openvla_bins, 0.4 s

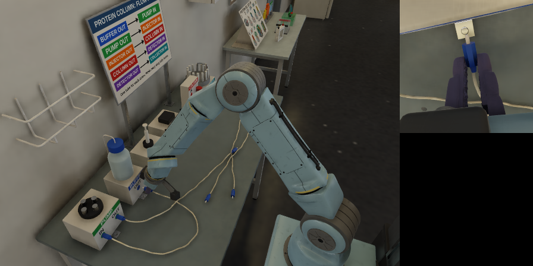R -173 193 965, -33 63 71, 39 -59 70, 12. Base. Camera 821, -2 -77 -64

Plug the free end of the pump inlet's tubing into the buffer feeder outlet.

120 129 129 128 128 128 0 128 128 128
